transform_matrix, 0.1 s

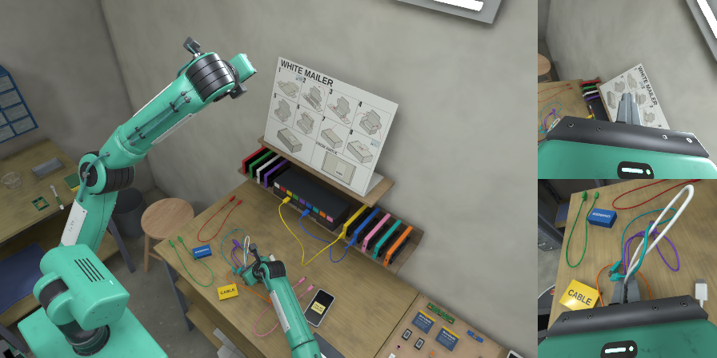R 572 72 33, 1 72 -70, 100 0 1, 3. L 622 74 815, 77 44 -46, 64 -52 57, 0. Base. Camera 72 -541 1256, 52 50 -69, 69 -73 -1
right matrix: -0.006 1.000 0.006 0.572 0.698 0.000 0.716 0.072 0.716 0.008 -0.698 0.033; gripper: 0.003
left matrix: -0.015 0.640 0.769 0.622 0.734 -0.515 0.443 0.074 0.679 0.571 -0.461 0.815; gripper: 0.000
base: 0.000 0.000 0.000

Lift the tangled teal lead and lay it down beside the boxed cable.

right gripper: 0.000
